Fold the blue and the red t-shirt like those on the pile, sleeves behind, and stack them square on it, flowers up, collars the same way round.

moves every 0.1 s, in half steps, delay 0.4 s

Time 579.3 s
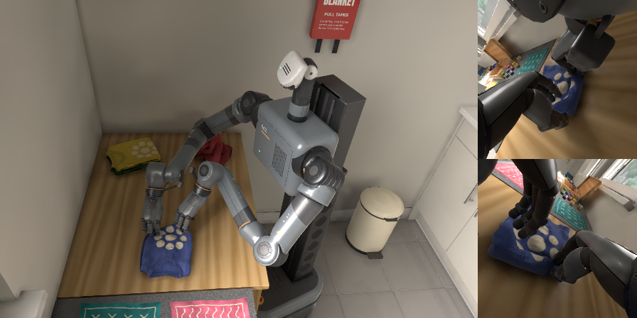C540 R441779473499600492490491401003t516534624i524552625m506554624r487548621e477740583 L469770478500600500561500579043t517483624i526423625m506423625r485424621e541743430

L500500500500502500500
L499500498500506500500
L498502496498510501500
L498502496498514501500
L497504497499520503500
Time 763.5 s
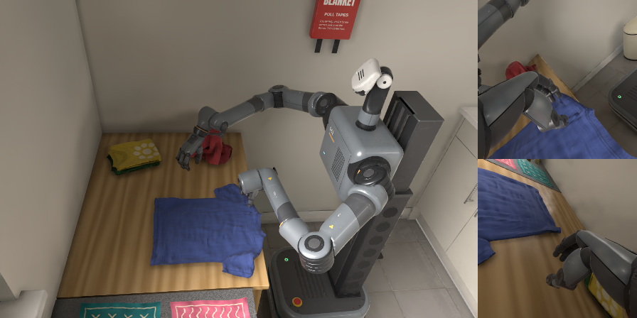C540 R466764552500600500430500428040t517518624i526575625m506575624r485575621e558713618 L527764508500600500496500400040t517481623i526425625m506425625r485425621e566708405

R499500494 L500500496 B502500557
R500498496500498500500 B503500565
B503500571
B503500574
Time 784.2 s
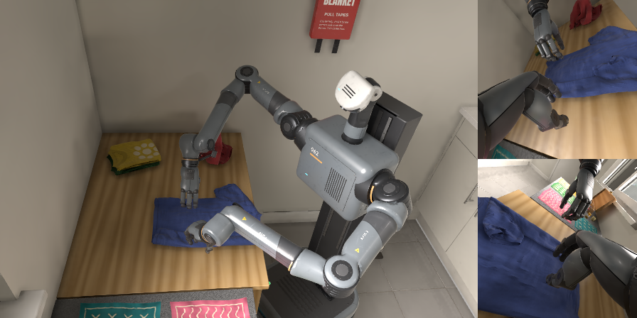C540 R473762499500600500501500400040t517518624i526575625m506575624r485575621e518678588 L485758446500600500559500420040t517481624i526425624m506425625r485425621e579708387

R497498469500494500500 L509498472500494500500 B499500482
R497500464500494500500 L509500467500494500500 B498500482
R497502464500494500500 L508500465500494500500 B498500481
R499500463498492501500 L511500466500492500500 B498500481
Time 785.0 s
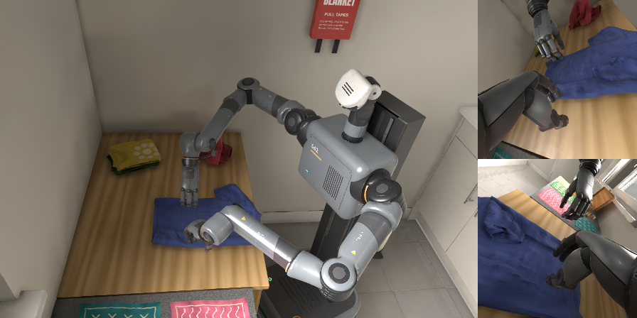C540 R473762500500600500500500400040t517518624i526575625m506575624r485575621e522694594 L485758447500600500559500419040t517481624i526425624m506425625r485425621e577708385

R497500455500492500500 L513500461500492500500 B498500478
R497500455500492500500 L515498460500492500500e525486478 B498500478
R495498454498492501500 L513500457500492500500e528490479 B497500477
R496498453498492501500 L511500457500492500500e528496480 B497500476
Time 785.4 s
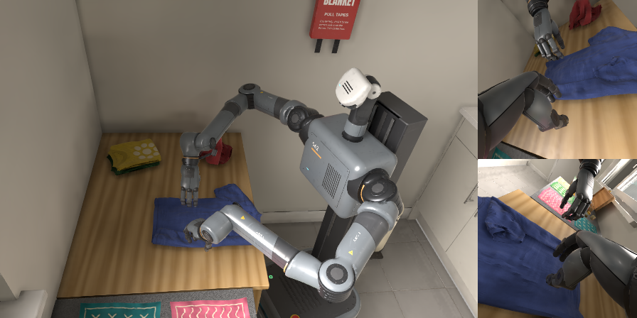C540 R473762501501600500500500400040t517518624i526575625m506575624r485575621e524701595 L484758448500600500558500419040t517481624i526425624m506425625r485425621e575707384

R497498455500490500500 L514500458500490500500e528496480 B498500476
R496500453500490500500 L514500458500490500500e528494480 B498500476
R495500450500490500500 L512500455499490498500e530492480 B498500475
R497502451500490500500 L513500457500490500500e527492481 B497500475
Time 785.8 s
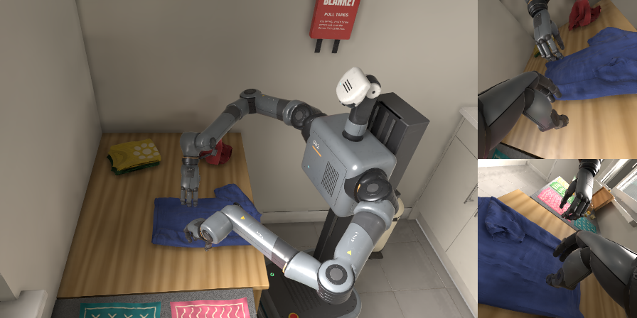C540 R473762501500600500499500400040t517518624i526575625m506575624r485575621e526707595 L484758448500600500558500418040t517481624i526425624m506425625r485425621e574706382

R496500452498492501500 L512500455500490500500 B497500475
R496500452498492501500 L514500454500490500500 B498500476
R497498449501490502500 L514498454500490500500 B498500475
R496500447500490500500 L513502452500490500500 B497500475
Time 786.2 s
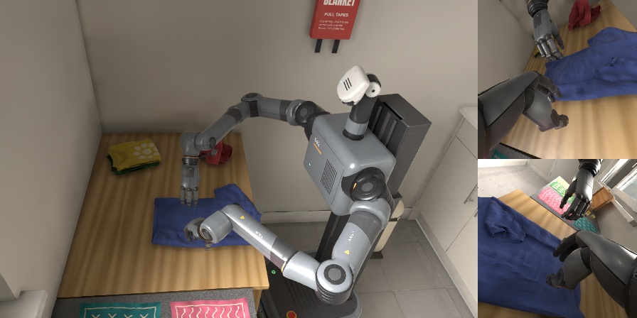C540 R473762502501600500499500400040t517518624i526575625m506575624r485575621e528711594 L484758449500600500558500419040t517481624i526425624m506425625r485425621e573705381

R495500450500490500500 L514500454500490500500 B497500475
R497498451500490500500 L514498454499490498500 B498500475
R497500451500490500500 L514500454499492498500 B498500475
R495500450498490501500 L514502454500492500500 B497500475
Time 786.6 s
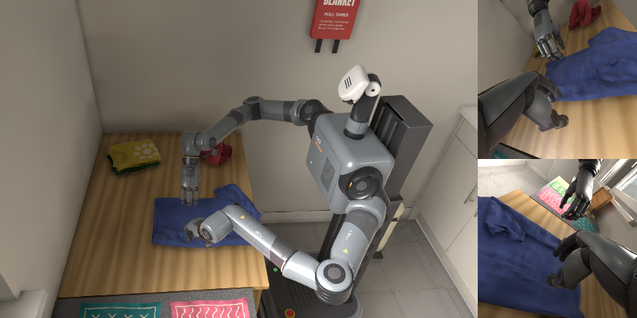C540 R473762502500600500499500400040t517518624i526575625m506575624r485575621e530714592 L484758449500600500558500419040t517481624i526425624m506425625r485425621e572703380

R495500450498490501500 L514500454500490500500 B497500475
R497498449500490500500 L514498454500490500500 B498500475
R497498449501490502500 L514498454500490500500 B498500476
R495500450500490500500e478496462 L514502454500490500500 B498500476
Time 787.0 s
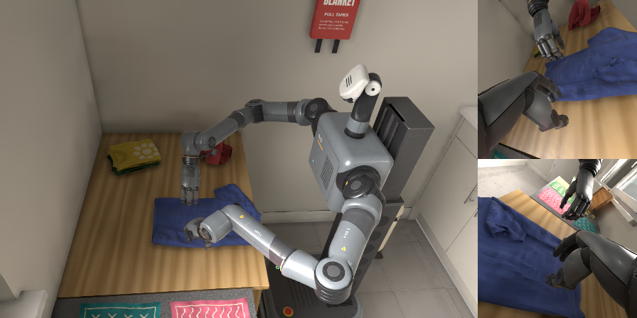C540 R473762502501600500499500400040t517518624i526575625m506575624r485575621e532716590 L484758449500600500558500418040t517481624i526425624m506425625r485425621e571700379

R496500452500492500500e478494462 L514502454500490500500 B497500476
R496498452500492500500e480496461 L513500457499490498500 B497500476
R497500451498490501500e480498461 L513498457500490500500 B498500477
R496500452498490501500 L513500457500490500500 B498500477
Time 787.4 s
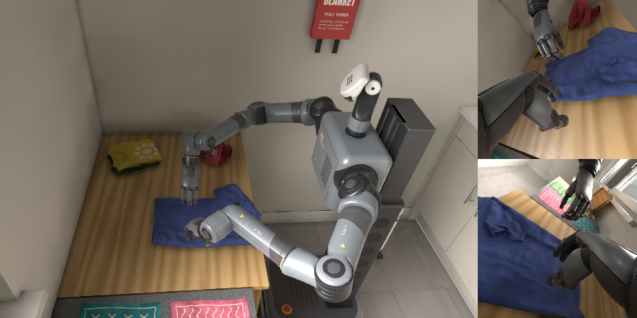C540 R473762502500600500499500400040t517518624i526575625m506575624r485575621e535717587 L484758449500600500558500418040t517481624i526425624m506425625r485425621e570697379

R495500454500490500500 L513500457499492498500 B498500478
R496500453500492500500 L513500457499492498500 B498500478
R497500455501492502500 L513498457500490500500 B498500479
R497498455501492502500 L513500461500490500500 B498500480
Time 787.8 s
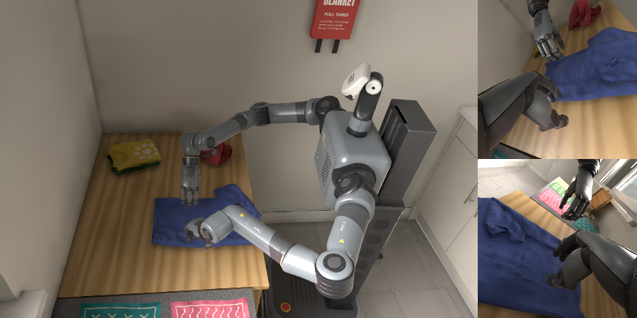C540 R473762502500600500499500400040t517518624i526575625m506575624r485575621e537716584 L484758449500600500558500419040t517481624i526425624m506425625r485425621e570693379

R497498455500492500500 L513500461500492500500 B498500480
R496500458500492500500 L511500462500492500500 B498500480
R498502461498492501500 L510500465500492500500 B498500481
R498500461498492501500 L513500466500492500500 B498500482
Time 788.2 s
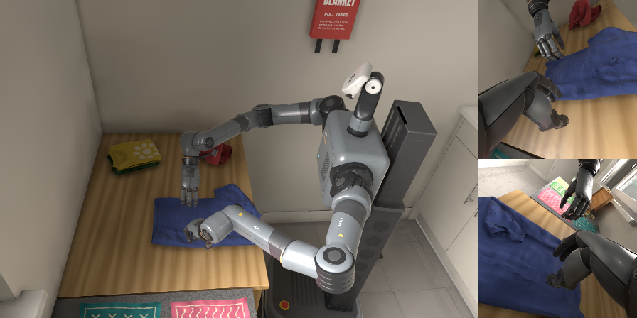C540 R473762501500600500499500400040t517518624i526575625m506575624r485575621e539715581 L484758448500600500559500419040t517481624i526425624m506425625r485425621e569688380

R496498462500492500500 L512500464500494500500 B498500483
R498500461500492500500 L510500465500494500500 B498500484
R499500463500494500500 L509500467500492500500 B498500485
R498500466500494500500 L510498469499492498500 B499500485
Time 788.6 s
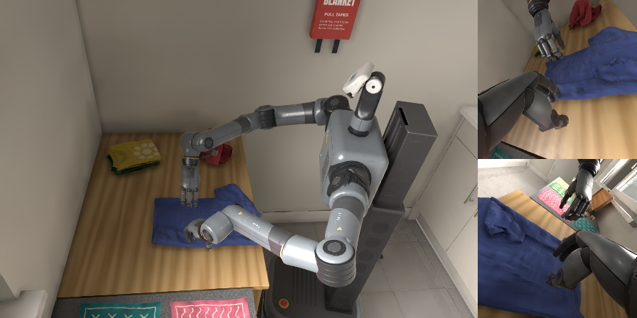C540 R473762501500600500499500400040t517518624i526575625m506575624r485575621e542714577 L485758448500600500559500419040t517481624i526425624m506425625r485425621e569683381

R497498469501494502500 L509498472499494498500 B499500485
R498500470500494500500 L508500474500496500500 B499500486
R498500472500494500500 L508500474500494500500 B498500488
R498498472498494501500 L508500474498494501500 B499500489
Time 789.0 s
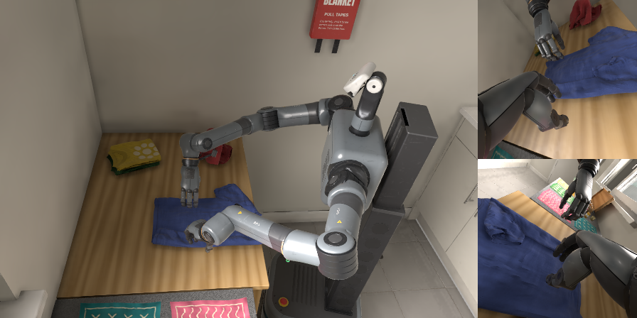C540 R473762500501600500500500400040t517518624i526575625m506575624r485575621e544713573 L485758447500600501559500419040t517481624i526425624m506425625r485425621e568677382

R498498472 L511500475500494500500 B499500490
R498500477500496500500 L508500479500496500500 B499500490
R499502478 L505500482500496500500 B499500491
R500500480501496502500 L505500482500496500500 B499500492
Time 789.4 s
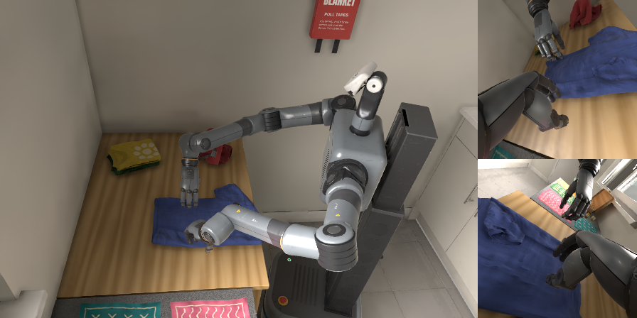C540 R473762499501600500501500400040t517518624i526575625m506575624r485575621e545711569 L485758446500600500559500420040t517481624i526425624m506425625r485425621e567673384

R501500482501496502500 L506500484 B499500493
R500500485500496500500 L506500484500496500500 B499500494
R500500487 L505500487 B500500495
R499498487500498500500 L506500489 B500500496
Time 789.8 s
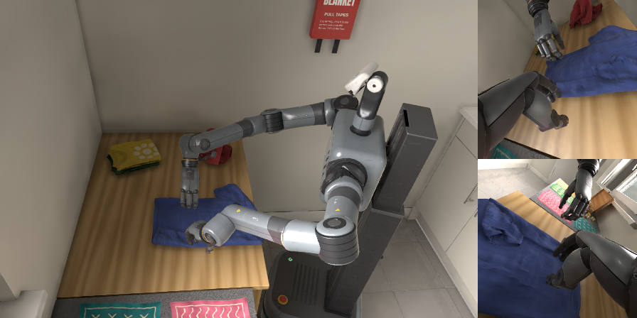C540 R473762498501600500501500400040t517518624i526575625m506575624r485575621e547710565 L485758446500600500560500420040t517481624i526425624m506425625r485425621e567669386

R500500489 L504500489500498500500
R500500491500498500500 L503498492 B500500498
R501500493500498500500 L502498495
L501500497
